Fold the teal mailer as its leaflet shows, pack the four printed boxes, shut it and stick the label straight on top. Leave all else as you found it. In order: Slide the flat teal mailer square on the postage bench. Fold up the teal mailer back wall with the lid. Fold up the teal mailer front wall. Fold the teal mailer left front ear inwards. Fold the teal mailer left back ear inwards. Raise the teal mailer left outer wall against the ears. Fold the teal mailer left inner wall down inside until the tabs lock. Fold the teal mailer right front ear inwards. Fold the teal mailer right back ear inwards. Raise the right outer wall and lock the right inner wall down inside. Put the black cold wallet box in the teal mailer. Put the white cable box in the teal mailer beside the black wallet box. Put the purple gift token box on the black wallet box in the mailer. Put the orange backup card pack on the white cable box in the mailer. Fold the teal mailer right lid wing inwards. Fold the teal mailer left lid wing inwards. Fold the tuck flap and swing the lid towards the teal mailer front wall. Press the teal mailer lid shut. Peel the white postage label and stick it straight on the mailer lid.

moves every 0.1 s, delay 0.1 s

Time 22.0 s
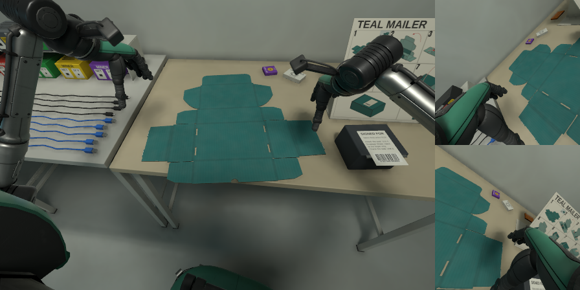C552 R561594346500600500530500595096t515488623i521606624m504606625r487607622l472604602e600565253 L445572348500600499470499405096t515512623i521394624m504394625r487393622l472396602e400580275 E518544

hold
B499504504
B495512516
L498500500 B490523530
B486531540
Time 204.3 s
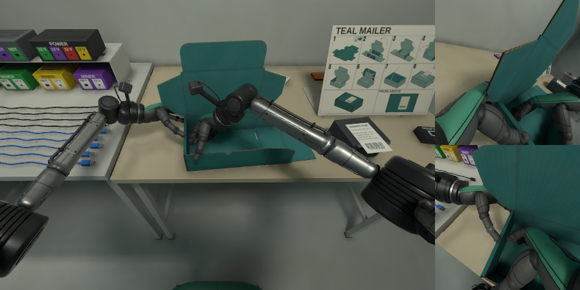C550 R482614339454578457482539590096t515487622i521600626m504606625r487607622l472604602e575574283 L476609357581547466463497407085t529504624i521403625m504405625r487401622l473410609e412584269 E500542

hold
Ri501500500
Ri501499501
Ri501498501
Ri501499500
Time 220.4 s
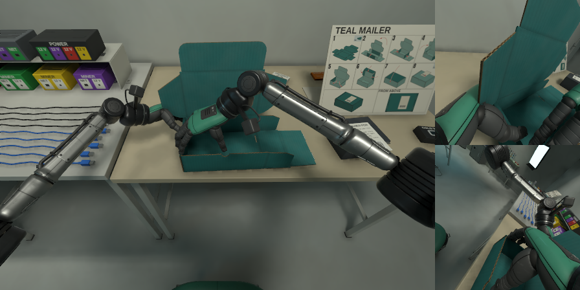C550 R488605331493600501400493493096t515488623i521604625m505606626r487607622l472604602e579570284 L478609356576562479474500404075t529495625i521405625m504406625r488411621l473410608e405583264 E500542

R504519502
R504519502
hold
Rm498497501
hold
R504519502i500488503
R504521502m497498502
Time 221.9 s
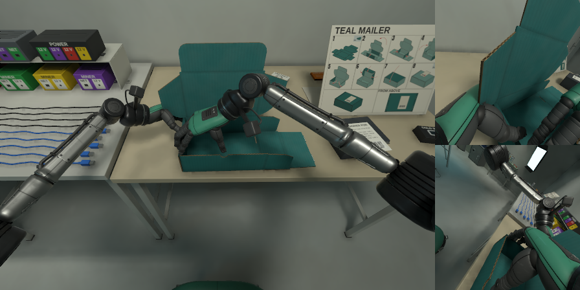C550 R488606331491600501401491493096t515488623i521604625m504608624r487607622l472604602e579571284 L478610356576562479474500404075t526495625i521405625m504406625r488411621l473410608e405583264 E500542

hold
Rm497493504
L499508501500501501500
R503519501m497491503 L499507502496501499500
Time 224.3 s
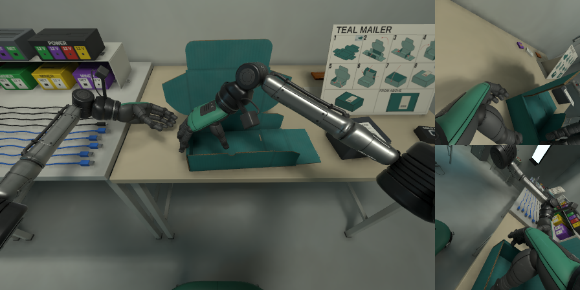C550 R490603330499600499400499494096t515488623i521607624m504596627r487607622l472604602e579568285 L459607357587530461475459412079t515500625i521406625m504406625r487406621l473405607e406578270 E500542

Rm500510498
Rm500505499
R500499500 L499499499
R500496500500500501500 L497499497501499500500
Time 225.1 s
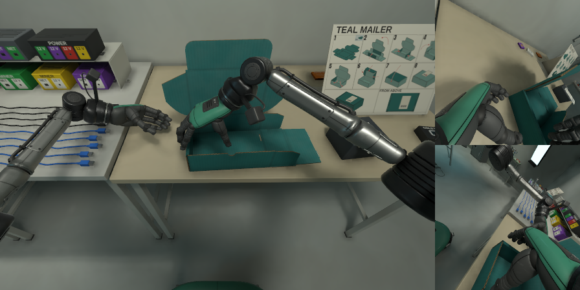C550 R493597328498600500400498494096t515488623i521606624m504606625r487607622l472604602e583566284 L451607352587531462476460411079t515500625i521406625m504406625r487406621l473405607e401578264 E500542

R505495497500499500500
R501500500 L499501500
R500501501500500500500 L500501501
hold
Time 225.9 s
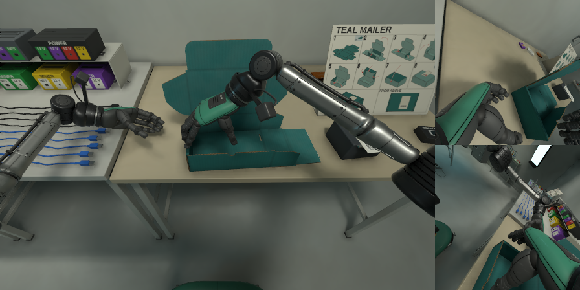C550 R494596328498600500400498494096t515488623i521606624m504606625r487607622l472604602e584566284 L449607350587531462476460411079t515500625i521406625m504406625r487406621l473405607e399578262 E500542

hold
R503499500i500499500m500499500 L501497497m500501500r500502500l500501500
R515499503t500506501i500494501m500494500r500494500l500496502 L505483485504504505500t500495500i500506500m500506500r500507500l500505502
R528499506500501500500t500511501i500489501m500488500r500488500l500491504 L510468472508508510500t500489500i500512500m500512500r500512500l500510502
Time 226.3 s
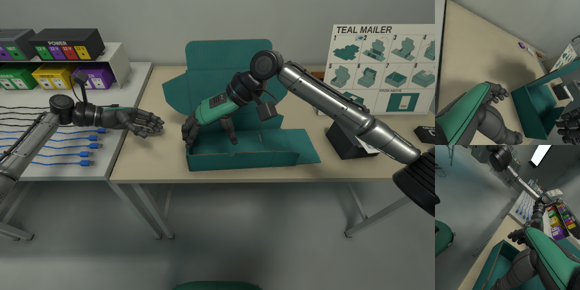C550 R497595328498600500400498493096t515490623i521604625m504604625r488605622l472603603e585566283 L450604348586534461475462411077t515499625i521408625m504408625r487408621l473408608e397578260 E500542

R534499508500502501500t500512501i500485501m500488500r500488500 L513460464510510512500t500489500i500512500m500512500r500513500l499513501
R535499508t500512500i500488500m500488500r500488500l500496502 L514460462510511511500t500490500i500512500m500512500r500512500l499511500
R535500508500501500500t500511501i500495501m500497500r500494500l501495503 L513460463510511511500t500490500i500511500m500512500r500510500l499509500
R535500508t500501500i500499500m500499500r500499500l501494503 L512461464510511511500t500490500i500505500m500505500r500505500l500504500
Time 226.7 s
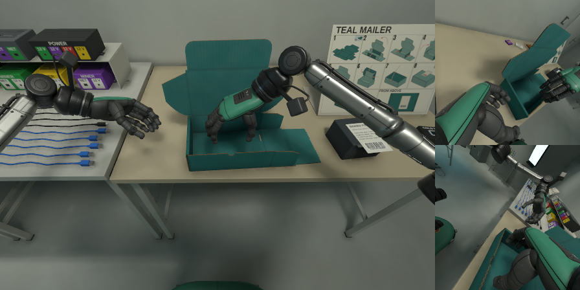C550 R512595332497600500400497496069t515505625i521589626m504590625r488590622l472595607e593565278 L455588333572554456468470410047t515486625i521424626m504424625r487424621l472423609e387572252 E500542

R535500508500501500500t500504500i500498500m500499500r500498500 L512461464510511512500t500497500r500503500l500503500e483477492
R535500509500502500500t501519499i500489500m500494500 L513462466510511512500t500492498i499507499m500503499e486477497
R534500508t500500499i500499500m500498500r500498500 L516470471509511511500t500499500i500502500m500502500
R534500508500501500500t500495500i500503500m500499500 L518481480509510511500t500492499i500504500m500502500
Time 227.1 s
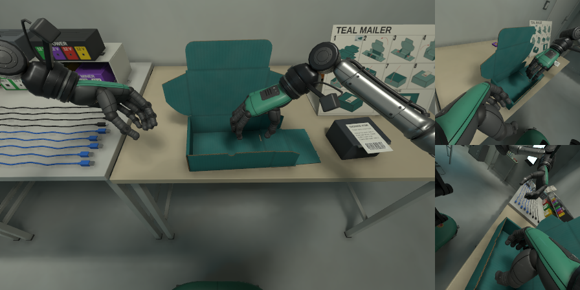C550 R527595336497600500400497497054t515516625i521582626m504587625r488588622l473590609e600563274 L460573319554572456459477412034t515478624i521430625m504428625r487427621l472426609e381563251 E500542

R534499509500502500500e513492492 L522497494510510511500t501480495i500509498m500505499
R535500509t500496500 L526512507510510511500t500501500i500499500m500501500
R534504510 L529524517509510511500
R532509511500501499500 L531531523509510511500
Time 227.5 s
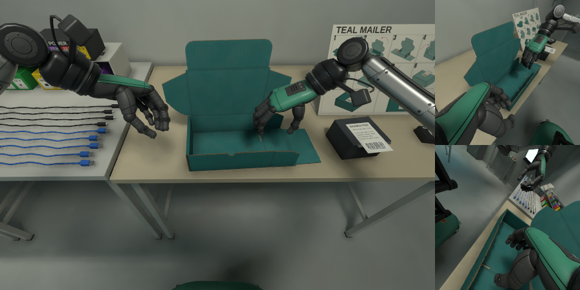C550 R541596340496600500400496499067t515506625i521588626m504588625r488588622l473590609e604561271 L470578320534585461449482416029t515474623i521430625m504429625r487427621l472426609e388565261 E500542

R528515512500502499500 L531535526510510511500
R525519512500502499500 L531536526511510511500m500499500
R522523513500501498500 L531536525511509511500
R521525513500501498500 L532535525510509510500
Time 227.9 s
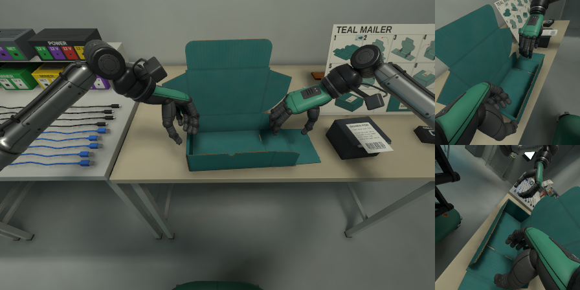C550 R553604345498600500400498502067t515506624i521588626m504588625r488588622l473590609e604562270 L483593331514594470440484422035t515478624i521428625m504428625r487427621l472426609e401570272 E500542

R520525513500501498500 L531536525510509510500
R520525513500501498500 L531536525510509511500
R516524510 L531537525511509511500
R512524507500501499500 L529537524510509510500
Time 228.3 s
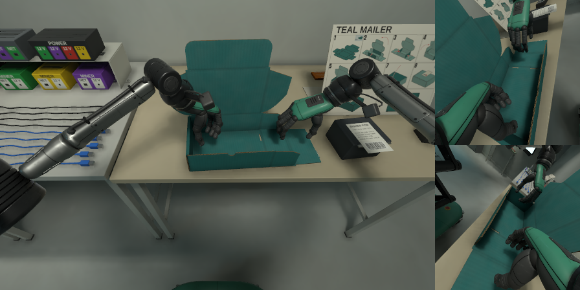C550 R561614350500600500400500503067t515506624i521588626m504588625r488588622l473590609e601564272 L495608342495598483432484429035t515478624i521428625m504428625r487427621l472426609e416572281 E500542

R506522504 L518536515507506506500
R502518502 L506533505503502502500
R499513500 L499526500
R499509498 L498516498
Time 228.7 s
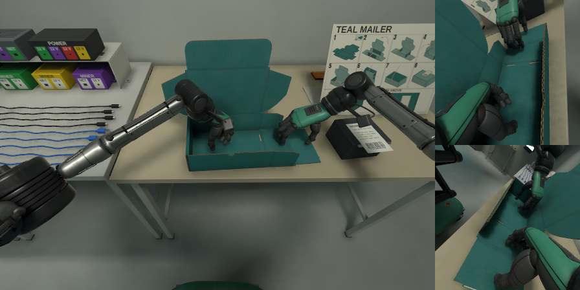C550 R563623351501600499400501503067t515506624i521588626m504588625r488588622l473590609e598566273 L500622346488599489429484432035t515478624i521429625m504428625r487427621l472426609e423575281 E500542

R497505491501501500500 L496508492
R494504482e515501484 L492507484499501500500
R492504477499501499500 L490507480499502501500i500499500
R491504476499501499500 L489507479i500499500
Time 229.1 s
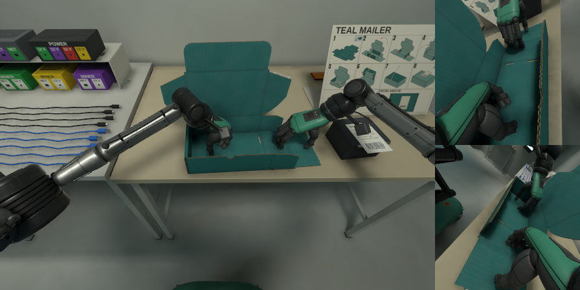C550 R560623346501600501400501505067t515506624i520587626m504587625r488588622l473590609e603567268 L498622342490599491428486432035t515478624i521428625m504428625r487427621l472426609e418577279 E500542

R491504477499502499500 L489507479498501501500i501499501
R491504477 L489507479498502501500
R491504477499501500500m500501501 L489507479i501501501e484500492
R491504476499501500500i502501499 L489508479498501502500
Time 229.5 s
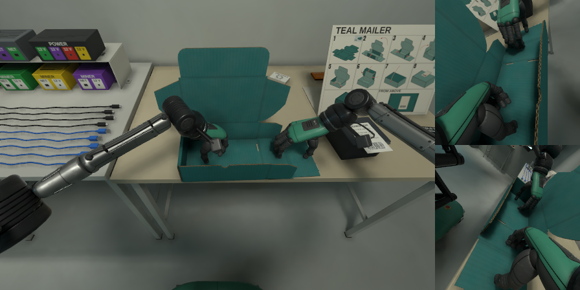C550 R557623337500600501400500507066t514505624i520587626m504587625r488588622l473590609e609567261 L494622335490599492426487434036t515478624i521426625m504428625r487427621l472426609e412577275 E500542

R491504476499501499500m500502500 L489508479497502502500
R492504478499501499500 L489508480497502502500
R495504485i499500500 L492508486i501503500
Rt502501500i499500501m501503501
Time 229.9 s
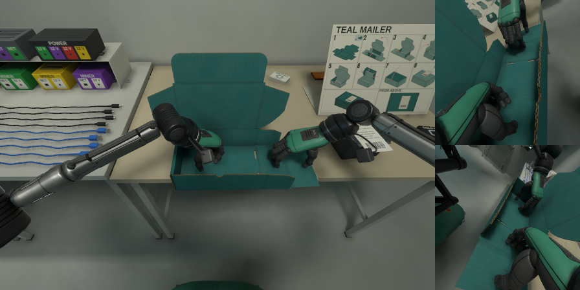C550 R554623329501600501400501509067t514505624i522587625m504587625r488588622l473590609e613565256 L491622328490599492425487435037t515478624i521426626m504428625r487427621l472426609e407577271 E500542

Li501504500
Rt503502500 Li501505500
R499503499
R499496499 L497511496i500505500
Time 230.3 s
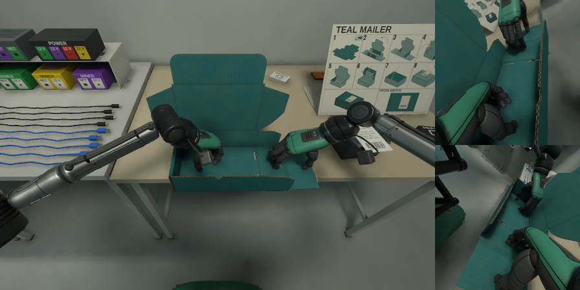C550 R554623328500600500400500509066t515506624i521587626m504588625r488588622l473590609e613565255 L491622328490599491425487435036t515478624i521426626m504428625r487427621l472426609e406577271 E500542

R503488498 L497513496i500505500
R519484492t499500500m500500501 L497513496i500505500
R534487483500501500500t499499500m500499500
R531493470501501504500m500498499e524470466
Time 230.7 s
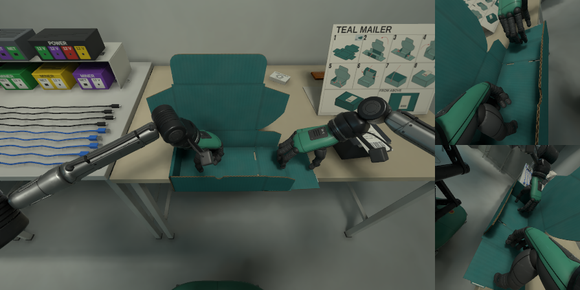C550 R561618324501600500400501509067t516507624i521587626m504589626r488588622l473590609e618560250 L492622328491599492425488435035t515478624i521429625m504428625r487427621l472426609e407577271 E500542

R518497460502501507500t499499500
R505501452503502509500
R497503450503502511500
R493504450503502511500 Li501503500
